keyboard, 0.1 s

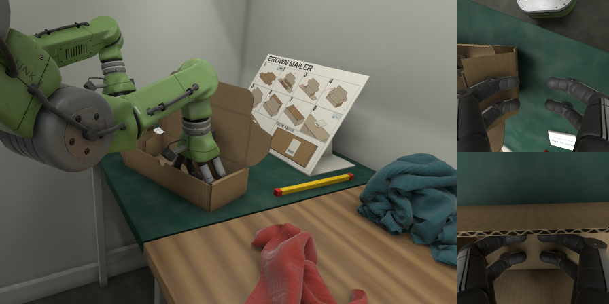R -33 372 671, 9 99 10, -76 0 65, 12, tips 18 -15 126, 18 14 126, -18 17 130, -18 -17 131. L -245 305 848, 28 93 -25, -71 38 60, 36, tips 18 26 131, 18 -26 131, -18 -26 131, -18 26 131. Base. Camera 371, 4 38 93, 100 -9 0

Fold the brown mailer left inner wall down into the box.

R> z7 L> d10 s8
